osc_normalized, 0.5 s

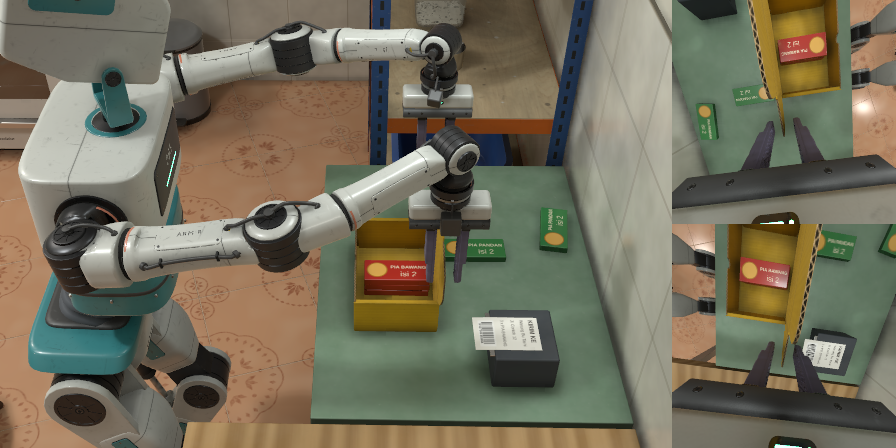R 621 -132 1024, 0 -1 -100, 100 -1 0, 35. L 624 179 1025, 0 -5 -100, -100 2 0, 36. Base. Camera 466 -1223 2083, -2 76 -66, 100 1 -1

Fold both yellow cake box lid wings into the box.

[0.000, 0.000, 0.000, 0.000, 0.000, 0.000, 1.00, 0.000, 0.000, 0.000, 0.000, 0.000, 0.000, 1.00, 0.000, 0.000, 0.000]
